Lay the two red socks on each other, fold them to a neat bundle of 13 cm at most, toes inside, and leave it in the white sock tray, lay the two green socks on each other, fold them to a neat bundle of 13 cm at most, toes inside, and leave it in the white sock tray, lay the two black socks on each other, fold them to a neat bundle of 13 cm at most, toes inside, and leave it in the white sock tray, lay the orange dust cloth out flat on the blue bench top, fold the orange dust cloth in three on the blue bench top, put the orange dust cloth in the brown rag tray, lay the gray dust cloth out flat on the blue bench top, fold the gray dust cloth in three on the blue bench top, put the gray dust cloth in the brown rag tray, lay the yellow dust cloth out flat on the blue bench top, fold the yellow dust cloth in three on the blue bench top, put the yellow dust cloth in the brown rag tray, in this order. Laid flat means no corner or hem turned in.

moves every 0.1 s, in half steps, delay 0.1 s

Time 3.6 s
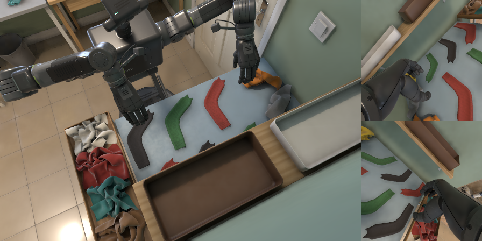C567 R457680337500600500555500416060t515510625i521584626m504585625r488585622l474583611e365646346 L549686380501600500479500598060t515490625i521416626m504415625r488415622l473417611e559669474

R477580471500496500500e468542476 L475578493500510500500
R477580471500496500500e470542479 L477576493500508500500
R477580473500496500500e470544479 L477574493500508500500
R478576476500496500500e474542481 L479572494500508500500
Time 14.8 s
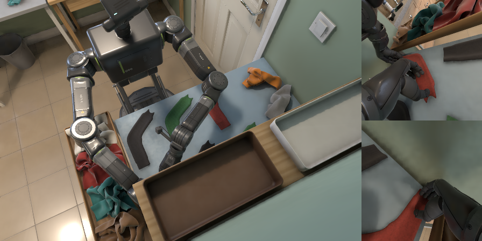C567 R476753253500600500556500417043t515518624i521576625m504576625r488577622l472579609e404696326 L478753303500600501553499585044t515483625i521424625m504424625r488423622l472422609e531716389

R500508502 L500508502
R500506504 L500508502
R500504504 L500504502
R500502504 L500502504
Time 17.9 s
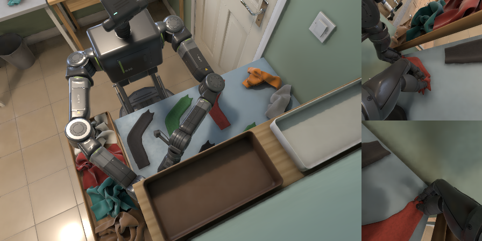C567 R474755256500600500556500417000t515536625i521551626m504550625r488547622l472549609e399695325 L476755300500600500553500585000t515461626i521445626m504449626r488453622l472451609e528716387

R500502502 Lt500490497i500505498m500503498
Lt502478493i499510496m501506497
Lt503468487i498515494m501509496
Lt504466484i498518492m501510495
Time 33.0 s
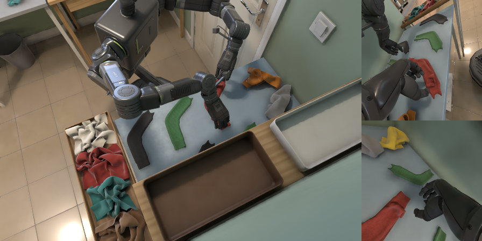C567 R537734356500600500560500420038t515520625i521573625m504573625r487573622l472575609e450670345 L543737417500600499545501589039t515480625i521426625m504426625r487426622l472424609e545713510

R514534542500510500500t500510498i500496499m500498499 L475534467496500502500t500495499i500503500
R511532531498508500500t500501500i500499500m500499500 L482532478496500500500t499501500i500501500m500502500
R506530521t500505499i500497500m500498500 L488530485
R505528513500502500500t500496501i500501501m500500501e521508512 L493528491498500500500
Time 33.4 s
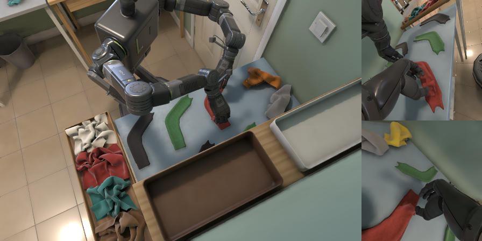C567 R540742365500600500554500416029t515527624i521570625m504571625r488571622l472573609e459673350 L539745410498600496545505589034t515477624i521428625m504427625r487427622l472424609e543719505

R503526508 L494526495e500512500
R503524506i500501500 L496528498t500501500e500510502
R501522506 L498524498
R500520504 L496524500
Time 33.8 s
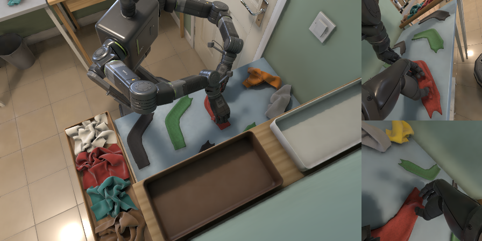C567 R541748366500600500553500415032t515524624i521570625m504571626r488571622l472573609e461675351 L538750409498600495545505589035t515478624i521428625m504428625r487427622l472424609e543721506

R500516504 L498518500
R500512502 L498514500
R498508502 L498508502
L498504502
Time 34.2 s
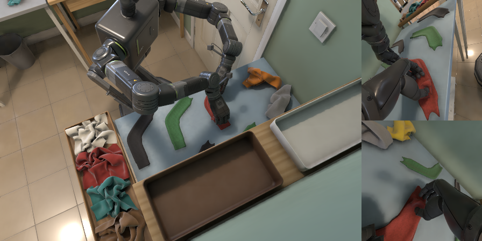C567 R541752367500600500553500415032t515524624i521570625m504571626r488571622l472573609e462677351 L538754408498600495545505589035t515479624i521428625m504428625r487427622l472424609e543723506

hold
hold
Rt500505500i500496500m500494500r500495500l500494500 L500500504t500507500i500494500m500494500r500494500l500495500
R500498500 L501500506t501514500i500488500m500488500r500489500l501491500
Ri500496500m500494500r500495500 L501500508t501522500i500484500m500484500r500484500l501485500
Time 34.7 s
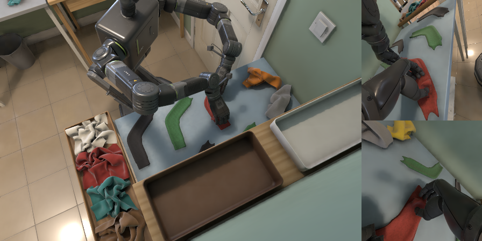C567 R541752367500600500553500415028t515526624i521569625m504568626r487569622l472570609e462677351 L538755409498600495545505589040t515481624i521425625m504425625r487424622l472422609e543723506

Rt500504500i500496500m500494500r500495500l500495500 L501500508t501525499i500485500m500485500r500485500l500486499
R498498502t500504500i500496500m500494500r500495500l500495500 L503500508t501521498
Ri500496500m500494500r500495500l500495500 L503500508t500514498l500497499
Rt499504500i500496500m500494499r500495500l500495500 L503500508
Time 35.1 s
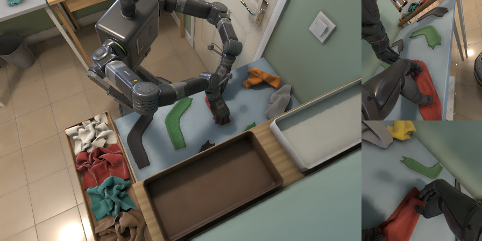C567 R541752367500600500553500415018t516530624i521564625m504561626r487563622l472565609e462677351 L539755410498600495545505589080t515504624i521409626m504409625r487408622l472407608e543723507

Rt499504500i500496500m500494499r500495500l500495500 L501500508t500494501i500501500m500502500r500504500l500502501
Rt500504500i500495500m500494500r500495500l501495500 L501498508t500485502i500504500m500503500r500507500l500505501
Rt500505500i500495500r500494500l501495500 L501498506t500480502i500506500m500504500
Rt500505500i500495500m500495500r500494500l500495500 L501500506i500506500m500504500
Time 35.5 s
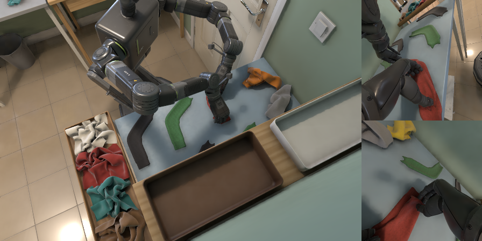C567 R541752367500600500553500415007t515535624i521559625m504554625r487557622l472559609e462677351 L539755411498600495545505589080t515504624i521409626m504409625r487411622l472409609e543723508

Rt500505500i500495500m500494500r500494500l500495500 L501500506t500491500r500503500l500503500
Rt500506500i500495500r500494500l500495500 L501500506i500503500m500504500r500505500l500505500
Rt500507500i500494500r500495500l500495500 L501500506t500498500m500504500r500506500l500505500
Rt500509499i500494499 Li500502500m500504500r500506500l500505500
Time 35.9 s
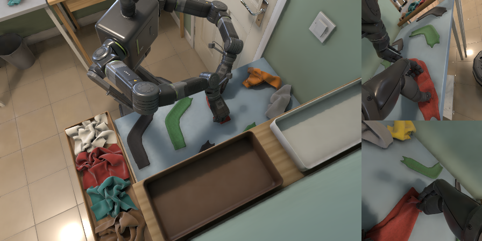C567 R541752367500600500553500415000t515537625i521554626m504550627r487550622l472553609e462677351 L540755413498600496545505589061t515490625i521415626m504413625r487416622l473415609e543723509

Rt500505498 L500500502i500502500m500503500l500504500
Rt501516494i499491497m501493497 Lm500503500r500503500
Rt502527488i498486494m501490495 Li500502500r500502500l500502500
Rt504536484i498482492m501489494 Lr500502500l500502500
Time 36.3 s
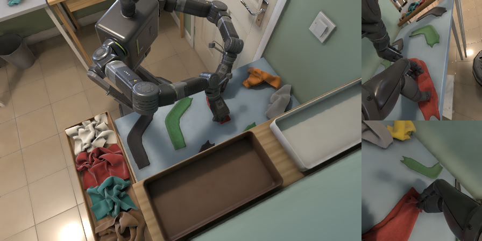C567 R541752367500600500553500415000t515538626i521552626m504549627r487547622l472549609e462677351 L540755413498600495545505589056t515489625i521418626m504418625r487422622l472421609e543723510

Lm500501500r500502500
Rt504535484 Lm500501500
Li500501500l500501500
Lm500501500r500501500
R500498500
Lm500501500
hold
Lr500501500l500501500
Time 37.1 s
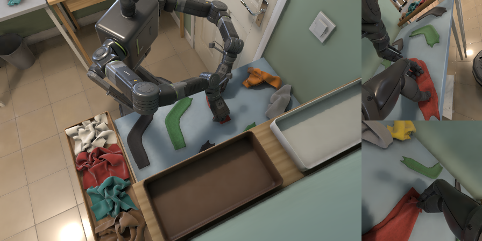C567 R541752366500600500553500415000t515539626i519553626m504549627r487547622l472549609e462677351 L540755413498600495545505589054t515489625i521419626m504420625r487425622l472423609e543723510

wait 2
R498494502496500498500 L498496500r500499500l500499500
R498488504494500495500 L498490500502500498500t500499500r500497500l500497500
R495482506490500495500 L498480500504500498500m500499500r500494500l500494500
R495478508489500493500 L498474500506500497500i500499500r500494500l500494500
R495476508485500490500 L498470500
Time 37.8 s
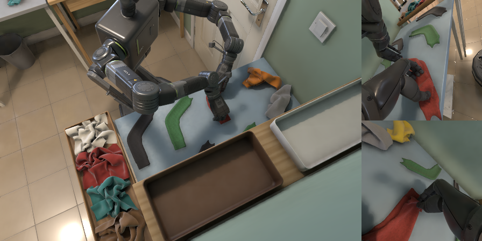C567 R541750367502600497553496415000t515539626i519553626m504549627r487547622l472549609e462676352 L540753413499600497545503589054t515489625i521419626m504420625r487423622l472421609e543722509

R495478508485500490500 L498470500504500498500m500499500
R493480509483500490500 L498468502
R493480509481500488500 L502468504
R493480511481500488500 L505468509
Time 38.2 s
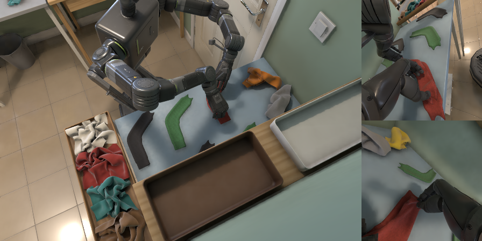C567 R541746368508599486553484417000t515539626i519553626m504549627r487547622l472549609e463673353 L540748413500600500545500589054t515488625i521418626m504419625r487419622l472417609e544719507

R495482512479500488500 L509468513
R495482513479500488500 L512464515
R493484513477500486500 L516464520
R493484513479500486500 L516468522
